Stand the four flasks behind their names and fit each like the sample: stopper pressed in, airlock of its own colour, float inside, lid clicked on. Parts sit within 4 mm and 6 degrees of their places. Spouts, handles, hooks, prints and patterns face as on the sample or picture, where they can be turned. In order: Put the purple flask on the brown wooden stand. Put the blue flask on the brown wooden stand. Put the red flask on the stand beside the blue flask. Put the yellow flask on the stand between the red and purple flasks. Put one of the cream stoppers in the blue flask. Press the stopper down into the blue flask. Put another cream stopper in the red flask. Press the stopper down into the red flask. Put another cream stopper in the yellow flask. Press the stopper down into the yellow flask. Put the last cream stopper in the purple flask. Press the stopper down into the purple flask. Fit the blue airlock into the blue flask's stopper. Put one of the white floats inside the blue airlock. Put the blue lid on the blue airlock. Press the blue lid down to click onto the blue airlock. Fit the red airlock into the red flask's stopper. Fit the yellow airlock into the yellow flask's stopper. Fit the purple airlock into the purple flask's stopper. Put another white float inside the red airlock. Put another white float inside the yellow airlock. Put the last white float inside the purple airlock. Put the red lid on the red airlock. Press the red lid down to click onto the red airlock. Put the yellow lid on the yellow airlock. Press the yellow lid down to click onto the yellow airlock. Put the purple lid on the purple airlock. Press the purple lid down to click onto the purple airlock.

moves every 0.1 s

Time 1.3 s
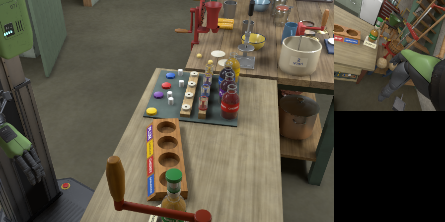C537 R403684428500600500584500445096t515488623i521606624m504606625r487607622e360571414

hold
Rm500498500
Ri498500500m500481499r500489501
Ri496500500m500456485r500458494
Ri495500500m502445462r502437467
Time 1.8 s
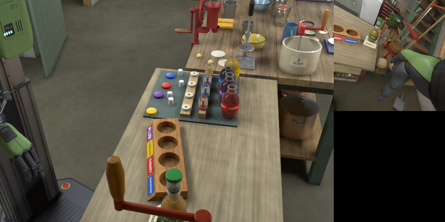C537 R403684428500600500584500445086t515488623i518605624m504572617r487577620e360571414

Rm502459456r503450447
Ri498500500m502483469r502478458
Rr501496480
Rm500499494r500499493
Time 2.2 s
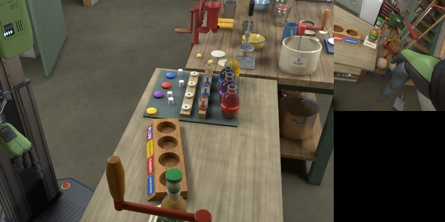C537 R403684428500600500584500445072t515488623i516605624m506544578r490540571e360571414

Rm500500496r500500494
Rm500500497r500501496 B500500502
B500500506
B500500512
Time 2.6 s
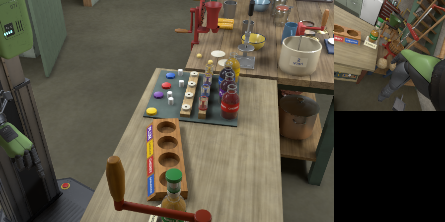C537 R404684428500600500584500446072t515488623i515605624m506544575r490540566e360571414

B500500519
B500500526
R501500501 B500500532
B500500537
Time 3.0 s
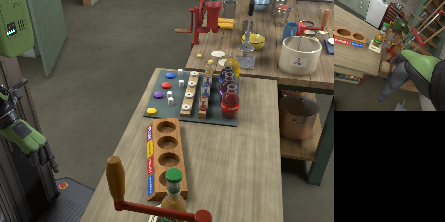C537 R413684433500600500588500453072t515488623i515605624m506544575r490540566e369571415

B500500542
B500500548
R501500500 B500500553
B500500558
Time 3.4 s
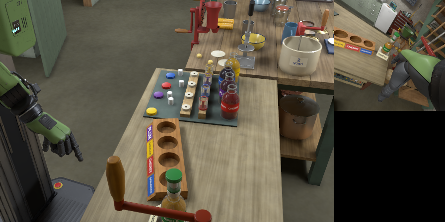C537 R428684443500600500594500467072t515488623i515605624m506544575r490540566e386571419

B500500563
B500500567
B500500571
R500499501 B500500574
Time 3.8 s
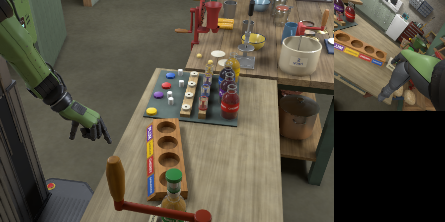C537 R445684460500600500599500486072t515488623i515605624m506544575r490540566e409571428

B500500577
B500500580
B500500583
B500500585
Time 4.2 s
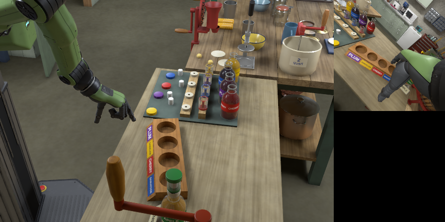C537 R459684481500600500600500507072t515488623i515605624m506544575r490540566e432571444

B500500586
B500500587
B500500588
B500500588
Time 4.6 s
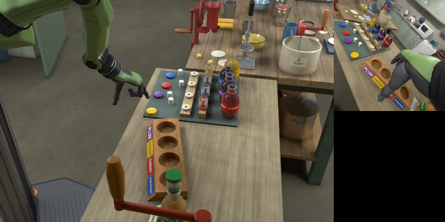C537 R470684514500600500594500535072t515488623i515605624m506544575r490540566e453571468

B500500587
B500500587
B500500585
B500500583
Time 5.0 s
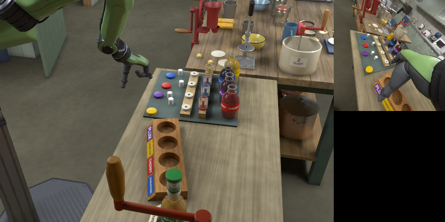C537 R472684544500600500582500558072t515488623i515605624m506544575r490540566e467571496

B500500581
B500500579
B500500576
B500500573
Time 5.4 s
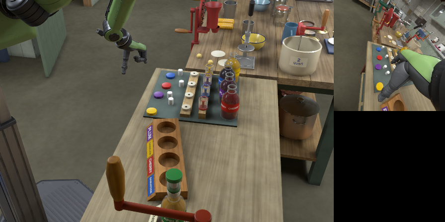C537 R467684572500600500566500575072t515488623i515605624m506544575r490540566e474571524

B500500569
B500500564
B500500559
B500500555
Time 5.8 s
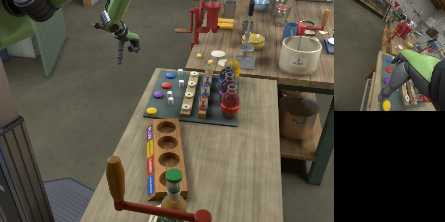C537 R459684592500600500551500586072t515488623i515605624m506544575r490540566e474571547

B500500550
B500500545
R500500499 B500500538
B500500533
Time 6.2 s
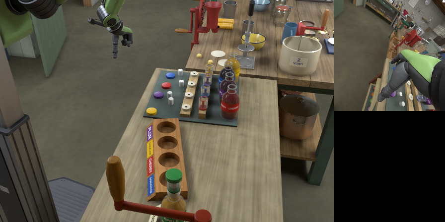C537 R451684605500600500540500592072t515488623i515605624m506544575r490540566e472571563

B500500527
B500500521
B500500514
R501500500 B500500508
